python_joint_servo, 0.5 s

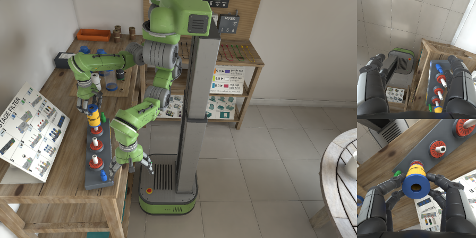R joints -45 1 81 25 51 -136 35, 417 142 202, -1 0 -100, 48 88 0, 39, tips 19 -28 146, 18 27 146, -18 28 146, -18 -29 146. L joints 73 -43 96 65 105 165 -136, 180 511 221, 0 0 -100, 98 20 0, 126, tips 18 74 147, 18 -74 147, -18 -74 147, -18 74 147. Torso joints 830. Base. Camera 76 1009 965, -8 -73 -68, -100 4 8
right.servo_j([-0.787, 0.020, 1.417, 0.428, 0.898, -2.377, 0.607])
right.gripper.move(0.039)
right.move_thumb(0.019, -0.028, 0.146)
right.move_index(0.018, 0.027, 0.146)
right.move_middle(-0.018, 0.028, 0.146)
right.move_ring(-0.018, -0.029, 0.146)
left.servo_j([1.266, -0.752, 1.682, 1.133, 1.830, 2.880, -2.382])
left.gripper.move(0.126)
left.move_thumb(0.018, 0.074, 0.147)
left.move_index(0.018, -0.074, 0.147)
left.move_middle(-0.018, -0.074, 0.147)
left.move_ring(-0.018, 0.074, 0.147)
torso.move(0.830)
base.move(0.000, 0.000, 0.000)

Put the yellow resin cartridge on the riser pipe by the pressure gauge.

right.servo_j([-0.787, 0.011, 1.384, 0.450, 0.872, -2.340, 0.580])
right.gripper.move(0.024)
right.move_thumb(0.018, -0.017, 0.143)
right.move_index(0.017, 0.010, 0.141)
right.move_middle(-0.019, 0.010, 0.141)
right.move_ring(-0.019, -0.010, 0.140)
